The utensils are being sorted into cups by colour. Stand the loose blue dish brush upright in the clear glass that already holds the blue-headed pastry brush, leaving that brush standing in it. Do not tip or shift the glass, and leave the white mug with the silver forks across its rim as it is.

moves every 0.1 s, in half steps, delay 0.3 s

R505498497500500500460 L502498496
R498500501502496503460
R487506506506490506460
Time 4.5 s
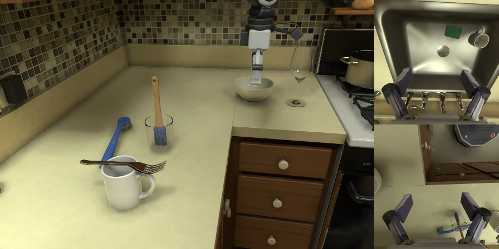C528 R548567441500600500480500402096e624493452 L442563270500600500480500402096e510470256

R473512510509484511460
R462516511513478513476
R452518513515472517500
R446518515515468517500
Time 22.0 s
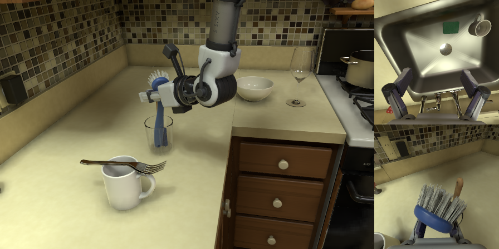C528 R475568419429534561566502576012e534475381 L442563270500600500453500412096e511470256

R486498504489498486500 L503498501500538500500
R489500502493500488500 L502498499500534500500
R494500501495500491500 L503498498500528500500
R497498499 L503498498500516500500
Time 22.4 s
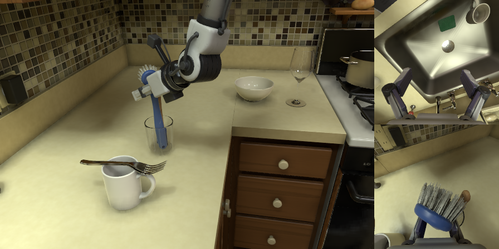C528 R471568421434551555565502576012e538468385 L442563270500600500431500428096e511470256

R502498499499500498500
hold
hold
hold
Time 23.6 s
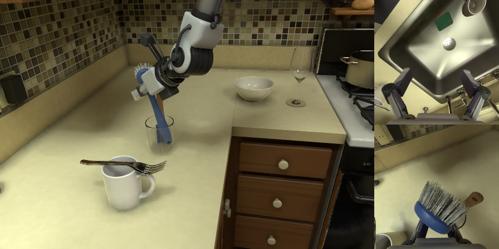C528 R469569421436556553565501576000e539467386 L443563270500600500420500440096e511469256

hold
hold
R504496500499502503500
R506494501499504506500
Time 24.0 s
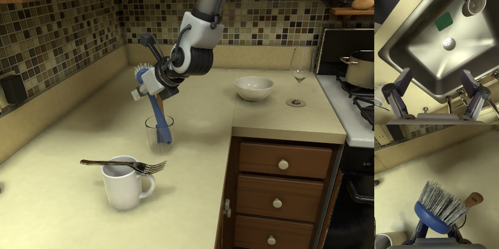C528 R469569421436556553565501576000e539467386 L443563270500600500420500440096e511469256

R507492503496508509500
R509490504496512512500
R510492505495514515500
R510492505494516518500
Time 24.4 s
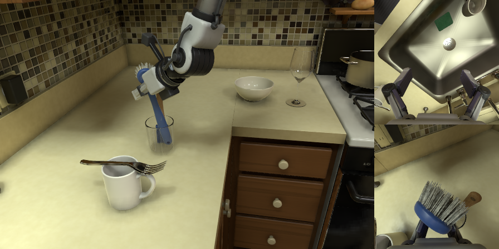C528 R469568421436555554566503575000e539467386 L443563270500600500420500440096e511469256

R510494505495516515500
R509496504496516512500
R507498503497514511500
R506498501498512508500
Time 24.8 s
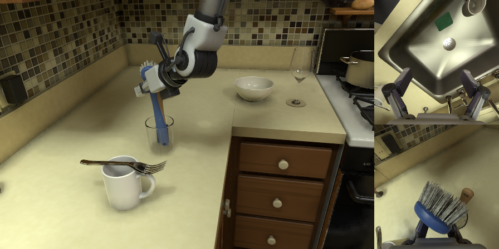C528 R471567423436550558572513568000e539467386 L443563270500600500420500440096e511469256

R504498500499508506500
R504498500499506503500
hold
hold
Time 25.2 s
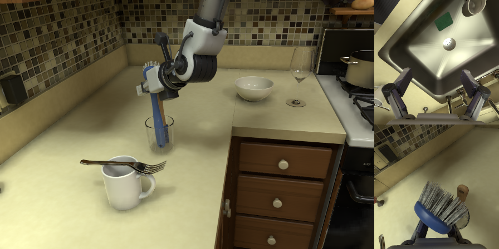C528 R472567423438547563577519561000e538469384 L443563270500600500420500440096e511469256

R501502494
R502506492500498500500
R502506492
R503504493501498502500
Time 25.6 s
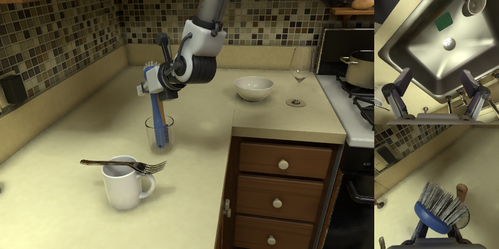C528 R472567423439547564578520559000e537469383 L443563270500600500420500440096e511469256

R501502494500498500500
R502500496
hold
hold
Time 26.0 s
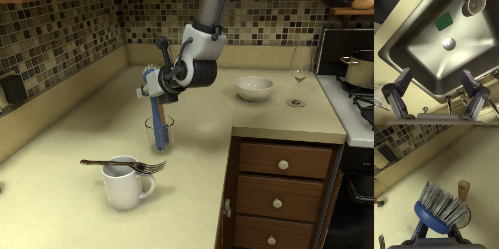C528 R472568422438546564577520560000e536470382 L443563270500600500420500440096e511469256

R502498499500500500524
hold
hold
R504498500
hold
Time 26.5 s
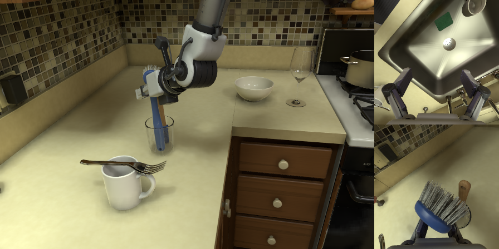C528 R472569422438546563577520561011e536470382 L443563270500600500420500440096e511469256

hold
hold
hold
R511502491501500502509
R522508479
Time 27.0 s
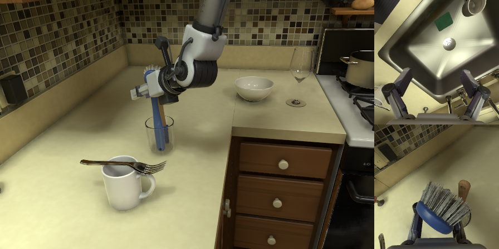C528 R472569422438547563577520561030e536470382 L443563270500600500420500440096e511469256

R536510464500500500500
R547508455
R556504447
R560498442
R561484446
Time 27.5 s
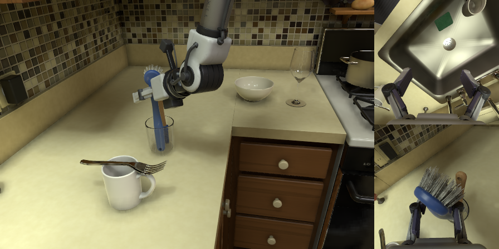C528 R475570418438546563577520561039e535470379 L443563270500600500420500440096e511469256

R560470456
R556452468
R552440478
R544436487
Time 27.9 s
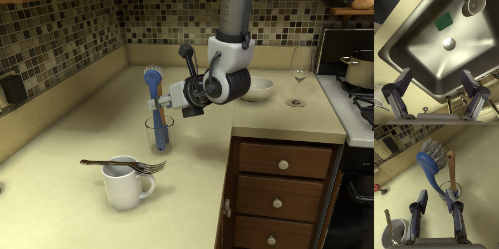C528 R487570408438546563577520561039e535467366 L443563270500600500420500440096e511469256

R537440491
R530448496
R524458497
R515474498
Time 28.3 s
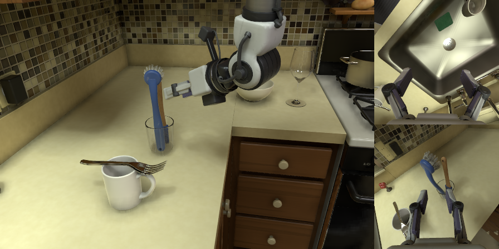C528 R497559402438546563577520561039e542457356 L443563270500600500420500440096e511469256

hold
R503498501
hold
hold
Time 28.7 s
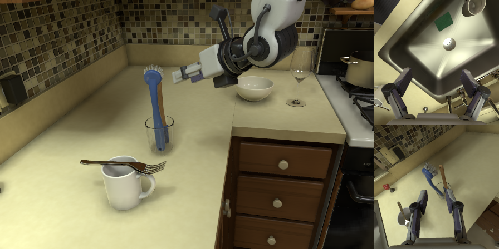C528 R501551401438546563577520561039e549449352 L443563270500600500420500440096e511470256

hold
hold
hold
R503500501
